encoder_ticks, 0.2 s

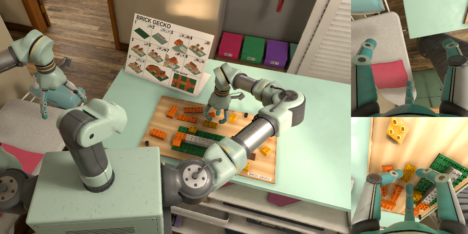R joints 104 60 -117 98 -111 89 34, 482 -386 63, -1 1 -100, -90 43 1, 34, tips 0 -25 146, 23 11 147, -21 13 146. L joints 108 45 -89 109 -116 122 -67, 451 218 235, 0 0 -100, 0 -100 0, 142, tips 0 82 147, 71 -41 147, -71 -41 147. Torso joints 372. Base. Camera -279 -141 970, 65 -6 -76, -7 -100 2
3230,2731,722,3162,790,3061,2440,34,0,-25,146,23,11,147,-21,13,146,3279,2562,1032,3289,733,3438,1286,142,0,82,147,71,-41,147,-71,-41,147,372,0,0,2048

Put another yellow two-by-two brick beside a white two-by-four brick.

3217,2741,714,2993,823,3062,2299,51,0,-33,146,29,16,146,-29,17,147,3279,2562,1032,3289,733,3438,1286,142,0,82,147,71,-41,147,-71,-41,147,372,0,0,2048
